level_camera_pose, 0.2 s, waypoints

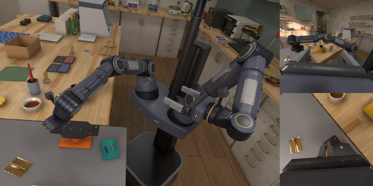R -282 612 522, -43 87 24, 50 0 87, 5. L 186 361 512, -74 7 67, 67 3 74, 110. Camera 702, 8 59 81, 99 -14 0
R430653380457587524550500587005 L546590378426507567567503574110

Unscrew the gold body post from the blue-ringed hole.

R429653380455587522545500589000
